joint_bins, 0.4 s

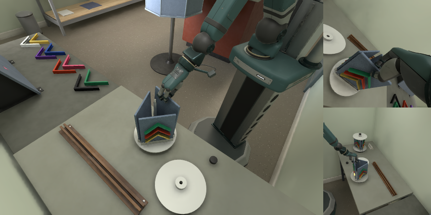R joints 1 20 128 -13 -14, 572 -2 234, 15 -15 -98, 98 18 13, 3, tips 16 36 124, 22 54 125, 5 54 125. Torso joints 698. Base. Camera 837 381 706, -35 -56 -75, -86 51 3

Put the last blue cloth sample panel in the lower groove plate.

128 133 130 120 128 0 128 128 128 128 128 128 128 128 128 128 128 128 128
